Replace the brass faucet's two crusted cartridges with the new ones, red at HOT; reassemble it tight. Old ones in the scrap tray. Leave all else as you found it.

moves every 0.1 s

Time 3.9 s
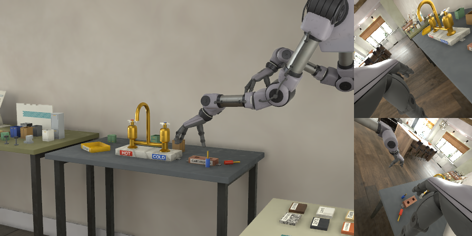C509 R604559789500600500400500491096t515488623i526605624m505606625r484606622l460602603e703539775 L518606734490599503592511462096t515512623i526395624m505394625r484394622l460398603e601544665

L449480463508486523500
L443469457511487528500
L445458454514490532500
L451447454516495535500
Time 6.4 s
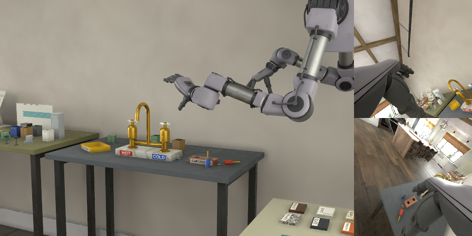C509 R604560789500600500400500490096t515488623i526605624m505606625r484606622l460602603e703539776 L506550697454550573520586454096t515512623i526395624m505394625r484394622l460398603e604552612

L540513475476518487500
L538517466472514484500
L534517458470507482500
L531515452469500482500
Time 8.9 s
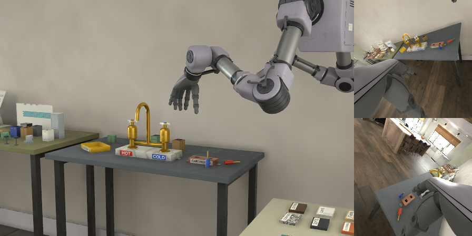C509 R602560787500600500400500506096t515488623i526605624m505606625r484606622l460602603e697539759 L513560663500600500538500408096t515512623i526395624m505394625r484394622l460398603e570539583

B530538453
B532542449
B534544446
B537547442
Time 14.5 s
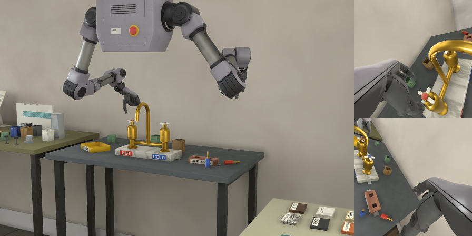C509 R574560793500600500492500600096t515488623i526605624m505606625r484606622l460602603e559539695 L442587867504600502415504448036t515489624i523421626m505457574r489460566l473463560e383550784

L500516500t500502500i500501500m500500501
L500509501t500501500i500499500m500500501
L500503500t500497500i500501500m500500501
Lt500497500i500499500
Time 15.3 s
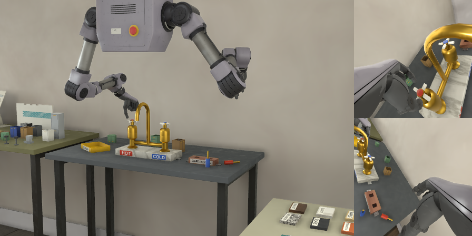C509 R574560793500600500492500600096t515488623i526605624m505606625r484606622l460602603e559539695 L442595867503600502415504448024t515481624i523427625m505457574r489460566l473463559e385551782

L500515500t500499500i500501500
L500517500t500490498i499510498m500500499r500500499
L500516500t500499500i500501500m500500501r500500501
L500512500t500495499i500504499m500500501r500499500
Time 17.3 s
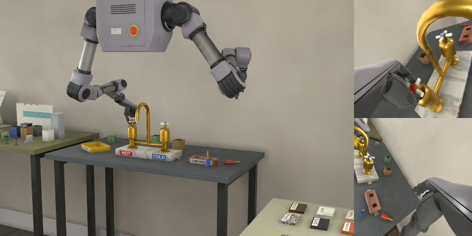C509 R574560793500600500492500600096t515488623i526605624m505606625r484606622l460602603e559539695 L442603867503600502415504448006t514468624i522438625m505456572r489460564l473462557e388552781

L500498501t504475490i498525488m500500497r500500497l500500498
L500494501m500500497r500500497l500500498
L500490501t506476491m500500497r500500497l500500498
L500487501t507476491m500500497r500500497l500500498
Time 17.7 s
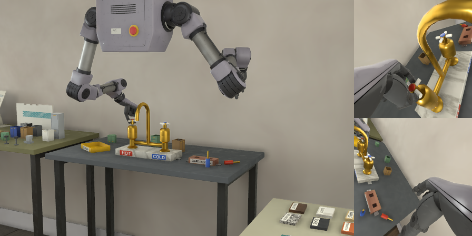C509 R574560793500600500492500600096t515488623i526605624m505606625r484606622l460602603e559539695 L442602867503600502415504448004t512467624i522439625m505456569r489460560l473463555e387552781

L500485501
L500481501m500500497r500499498l500499498
L497484501
L485498500t507475490m500500497r500499498
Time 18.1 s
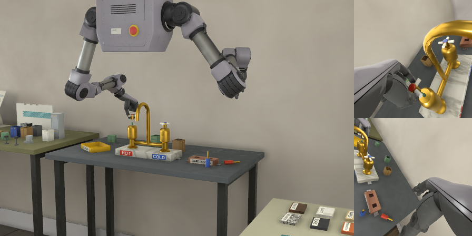C509 R574560793500600500492500600096t515488623i526605624m505606625r484606622l460602603e559539695 L442595868503600503415504448004t513467624i522439625m505456566r488460558l473462553e384551782

L471514500m500499498r500499498l500499499
L462527499
L459535500
L460537500t507475490r500498500l500499499
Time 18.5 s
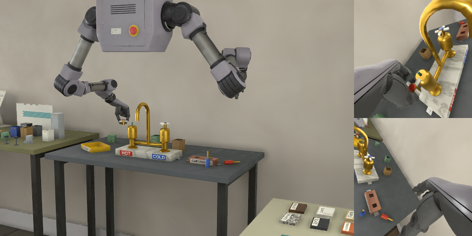C509 R574560793500600500492500600096t515488623i526605624m505606625r484606622l460602603e559539695 L427605867503600502415504448005t513467624i522439625m505455563r488458556l472461552e371545783

L460537500
L464539500
L468543500
L477547500
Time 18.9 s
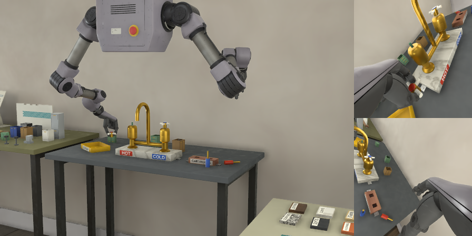C509 R574560793500600500492500600096t515488623i526605624m505606625r484606622l460602603e559539695 L411623867504600502415504448005t513467624i522439625m505455563r488457556l472460551e367542785

L484548500
L492541500500500500500
L497531500
L499522500
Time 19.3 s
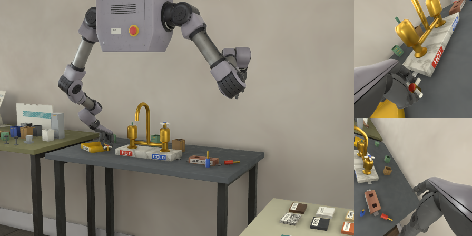C509 R574560793500600500492500600096t515488623i526605624m505606625r484606622l460602603e559539695 L406641867504600502415505448005t513467624i522439625m505455563r488457556l472460551e376546791

L500515500t508475490
L499507501
hold
L499501499
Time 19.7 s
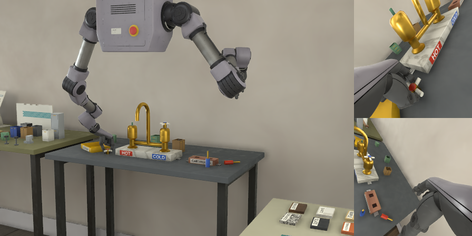C509 R574560793500600500492500600096t515488623i526605624m505606625r484606622l460602603e559539695 L406645868504600502415505448005t515467624i522439625m505455563r488457556l472460551e379547793

hold
L500501499t504481493i498518493
Lt501493498i499506498
Lt500501500i500499500
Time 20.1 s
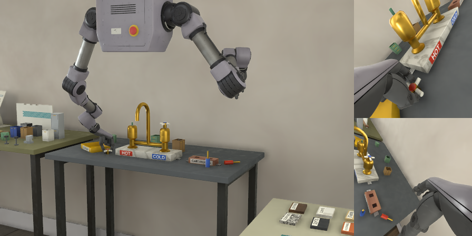C509 R574560793500600500492500600096t515488623i526605624m505606625r484606622l460602603e559539695 L406645867504600502415504448006t515468624i522438625m505455563r488457556l472460551e380547793

hold
Lt500501500
Li500500499
Lt500503500i500498500
Lt501509500i501493500m500501503r500501503l500501502
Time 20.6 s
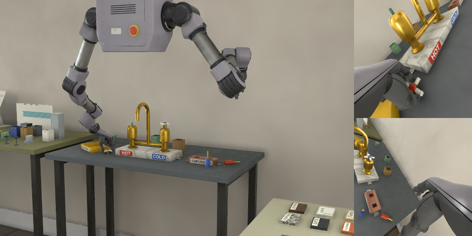C509 R574560793500600500492500600096t515488623i526605624m505606625r484606622l460602603e559539695 L406645867504600502415504448010t515470624i522435625m505455563r488457556l472460551e380547793

Lt501510500i501492501m500500506r500503506l501502505
Lt500509500i500495501m500500506r500503507l501502506
Lt500506500i500499500m500500506r500502506l500501505
L500496500i500501500m500501505l500500504
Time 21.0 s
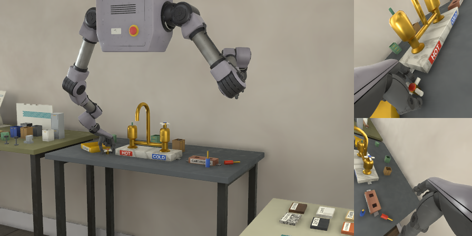C509 R574560793500600500492500600096t515488623i526605624m505606625r484606622l460602603e559539695 L406645867504600502415504448022t515480624i523429626m505456570r489460563l473462557e380547793

L500491500r500500502
L499484500t500498500m500500502
L499479500t500496500m500500501r500500501
L500482500
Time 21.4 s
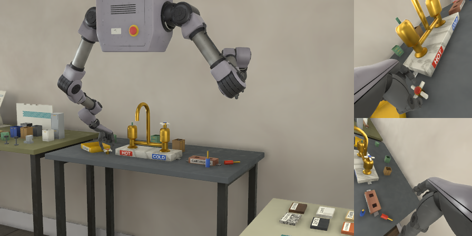C509 R574560793500600500492500600096t515488623i526605624m505606625r484606622l460602603e559539695 L406638867504600502415504448021t516479624i523430626m505457574r489460565l473462559e375546790

L501488500
hold
L500498500
hold
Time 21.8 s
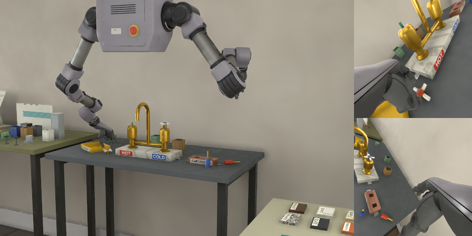C509 R574560793500600500492500600096t515488623i526605624m505606625r484606622l460602603e559539695 L406636867504600502415504448019t516477624i523430626m505457574r489460566l473462559e373545788

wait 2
Lt499504501i500495501m500500504
Lt499514502i501483502m500495523
Lt499526501i502474501m500471544
Lt500529498i502474498m500448544
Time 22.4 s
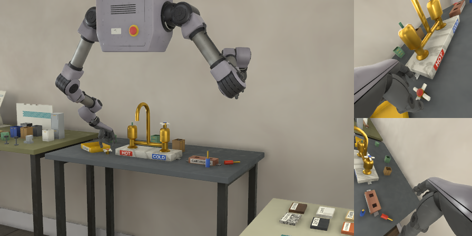C509 R574560793500600500492500600096t515488623i526605624m505606625r484606622l460602603e559539695 L406636867504600502415504448044t514491626i524413628m505451599r489460566l473462559e373545788

Lt501521497i502482497m500445526
Li501490497m500466506
Lm500484500
hold
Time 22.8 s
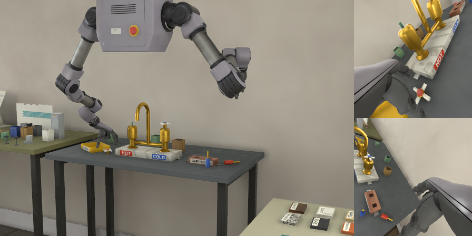C509 R574560793500600500492500600096t515488623i526605624m505606625r484606622l460602603e559539695 L406636867504600502415504448096t515512623i526397625m505397625r489460566l473462559e373545788

L500499500t500499500i500501500m500503500
L500494500500503500500t500496501i500503500m500509500
L499486500500506500500t500492501i500505499m500512500
L499473501500510500500t500490501i499506499m500511500
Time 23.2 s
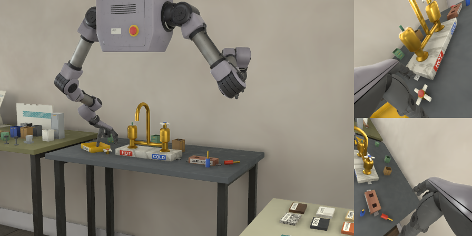C509 R574560793500600500492500600096t515488623i526605624m505606625r484606622l460602603e559539695 L406633867504600502413504452089t515508624i525403627m505404625r489460566l473462559e371543789

L500462500500514501500t500489500m500505500
L500456500500516501500t499495500i500501499m500504500
L501454500500517500500t499495500i500502500
L504457500499518500500t500496500i500501500m500503500
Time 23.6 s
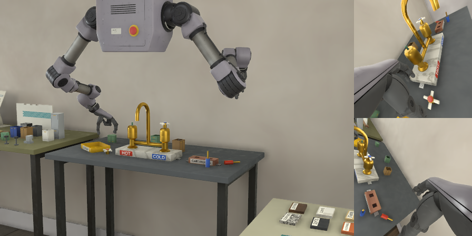C509 R574560793500600500492500600096t515488623i526605624m505606625r484606622l460602603e559539695 L406615867503600502404503473074t515498624i525408626m505410625r489460566l473462559e359535791

L507462500499518501500t501487500i500506500m500506499r500500498l500500499
L512466500500518500500t500499500i500502500m500499500r500500501l500500501
L516471500500517500500m500498500r500500501
L523476500499517501500l500500501
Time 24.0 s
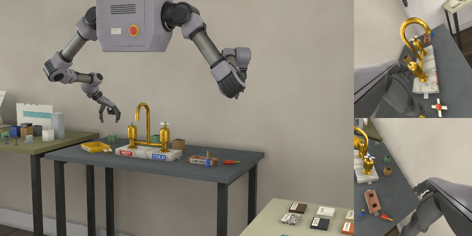C509 R574560793500600500492500600096t515488623i526605624m505606625r484606622l460602603e559539695 L411600867502600501400502499067t515493625i524411626m505412625r489460566l473462560e356529798

L531481499499518501500
L539489499499518500500
L543495499500517500500
L544500499500517501500
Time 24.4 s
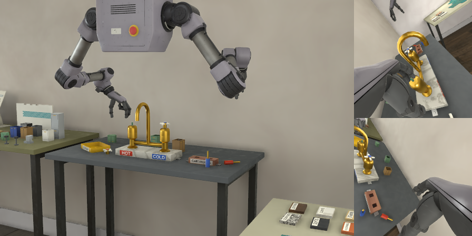C509 R574560793500600500492500600096t515488623i526605624m505606625r484606622l460602603e559539695 L426594867502600501403502525069t515495624i524411626m505411625r489460566l473462560e372540802

L542505499500518501500
L534515499500518501500
L522524499500516501500
L512530499500512501500
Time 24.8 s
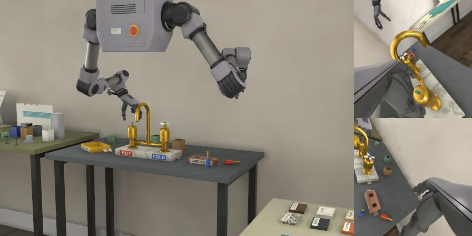C509 R574560793500600500492500600096t515488623i526605624m505606625r484606622l460602603e559539695 L441600866501600500413500550069t515495624i524411626m505411625r489460566l473462560e396548806

L504532499500507501500
L500527499
L499518500
L500509500500500500500
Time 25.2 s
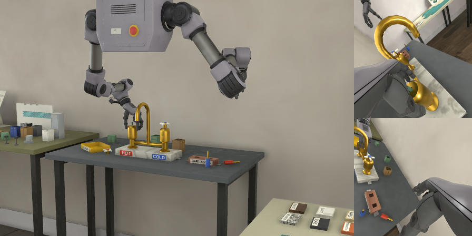C509 R574560793500600500492500600096t515488623i526605624m505606625r484606622l460602603e559539695 L442612866500600500417500555069t515495624i524411626m505411625r489460566l473462560e403549807

hold
hold
hold
Lt500498500m500502500
Lt500495500i500504500m500505500
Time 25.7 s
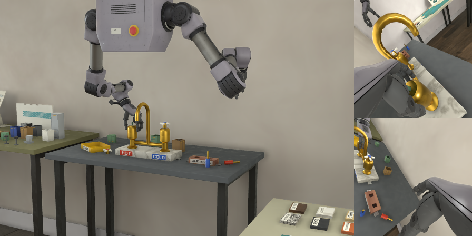C509 R574560793500600500492500600096t515488623i526605624m505606625r484606622l460602603e559539695 L442612866500600500417500555069t515495624i524411626m505411625r489460566l473462560e403549807

hold
Lt500495500i500504500m500505500
Lt500496500i500504500m500505500
Lt500496500i500504500m500505500
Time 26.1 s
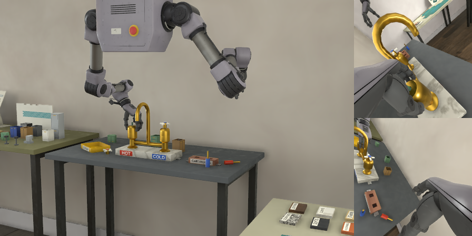C509 R574560793500600500492500600096t515488623i526605624m505606625r484606622l460602603e559539695 L442612866500600500417500555057t515489624i524417626m505419625r489460566l473462560e403549807

Lt500501500i500504500m500505500
Li500505500m500505500
Li500505500m500505500
Li500505500m500499500
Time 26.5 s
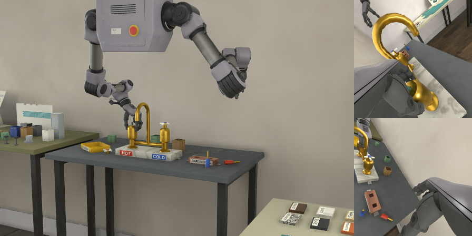C509 R574560793500600500492500600096t515488623i526605624m505606625r484606622l460602603e559539695 L442612866500600500417500555053t515490624i523422626m505423625r489460566l473462560e403549807

Li499506500m500499500
Li499506500
Lt501483498i499508498m500509498r500500499l500500499
Lt503465493i499516496m500517495r500500497l500500497
L499500501500498500500t504453485i498524493m500522492
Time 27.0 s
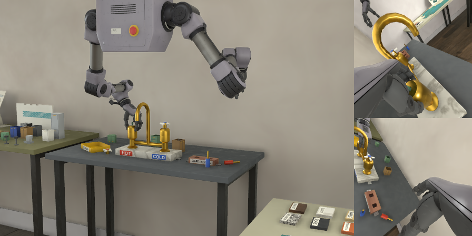C509 R574560793500600500492500600096t515488623i526605624m505606625r484606622l460602603e559539695 L442612866500600500416500555048t515487624i523425625m505424625r489460564l473462558e403549807

L500499501500488500500m500521493r500500497l500500497
L500499501500476500500t505453484i498526492m500524492r500500497l500500498
L500499501501471500500t508454485r500500497l500500498
L501499502501468500500t513454485r500500497l500500498
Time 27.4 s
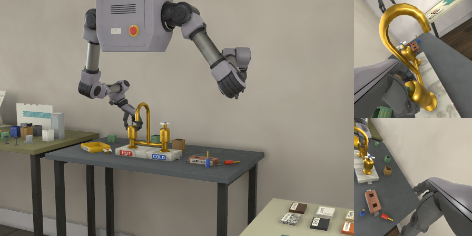C509 R574560793500600500492500600096t515488623i526605624m505606625r484606622l460602603e559539695 L442612865500600500403500525046t506486624i523427625m505424625r489460561l473462555e397550801

L500500503501460500500t516453484i498524493m500525491r500499497l500500498
L500500504501451500500
L499500502500448500500t514453484i498525493r500499497l500499498
L498500499500451500500
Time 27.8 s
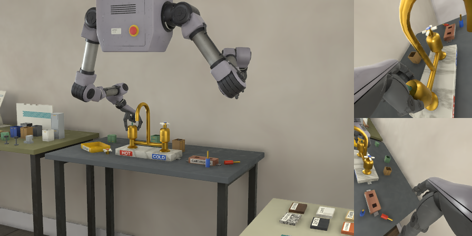C509 R574560793500600500492500600096t515488623i526605624m505606625r484606622l460602603e559539695 L443612867500600499406500465047t516486624i523425625m505425625r488459558l473462553e392553786

L498500498501469500500t506454484i498527492r500499498l500499498
L499500498
hold
Lt505454484r500499500l500499499
Lt503464491i498521495m500518495
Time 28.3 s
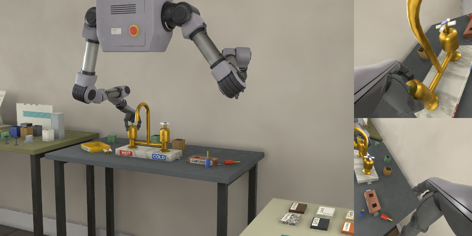C509 R574559794500600500492500600096t515488623i526605624m505606625r484606622l460602603e559539695 L443612867500600500419500441047t516486624i523424626m505424625r488458556l472461551e394554779

Lt501487499i499507499m500506499
L498499498t500501500i500499500m500501500r500501500l500501501
Lm500500499
Lt500501500m500500499
Li500501500
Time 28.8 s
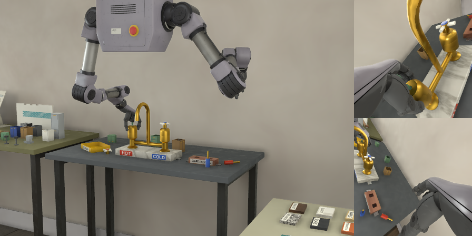C509 R574560793500600500492500600096t515488623i526605624m505606625r484606622l460602603e559539695 L442612866500600500419500441052t516488625i523421626m505421625r488458556l473461552e394554778

Lt500503500i500499500m500499500
Lt500505500i500495500m500495500r500501503l500501502
L500500499500503500500t500506499i501491499m500491499r500501505l500501505
L500500499500517500500t499506499i501489499m500487499r500501507
L501500503500530500500t499507500i501490500m500489500r500501506l500500505
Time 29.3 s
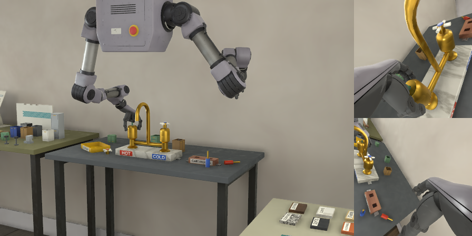C509 R574560793500600500492500600096t515488623i526605624m505606625r484606622l460602603e559539695 L442612866500600500414500449067t516494624i524412625m505412625r489459561l473462556e393554780

L506500522500524500500i501495500r500501505l500500503
L513501533m500499500r500500503
L511500511m500501500l500500501
L505500478
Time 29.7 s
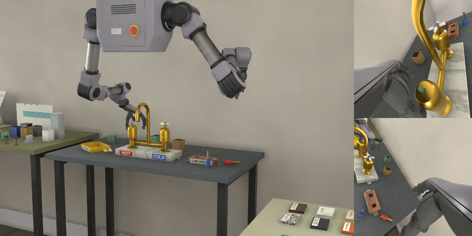C509 R574559794500600500492500600096t515488623i526605624m505606625r484606622l460602603e559539695 L446612874500600501405500469078t514500624i525407625m505406625r489460566l473462559e397553793

L510502466
L523501472
L533499489t504495501
L536499504t503492501
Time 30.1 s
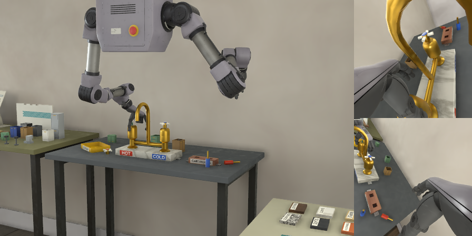C509 R574560793500600500492500600096t515488623i526605624m505606625r484606622l460602603e559539695 L453613863499600500405499468084t517505624i525407625m505407625r489460566l473462559e403555783

L528499522t500491501
L515499535t497491501
L492499536t494494500
L474500528t493499500
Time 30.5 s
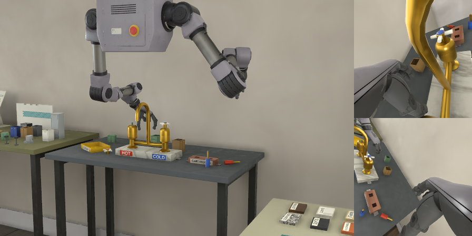C509 R575559793500600500492500600096t515488623i526605624m505606625r484606622l460602603e559539695 L460612875500600500405500468070t519492625i525407625m505407625r489460566l473462559e411554793

L464501509500501500500t493504499
L464502490t496508499
L474503475t499510499
L488503467t503510500
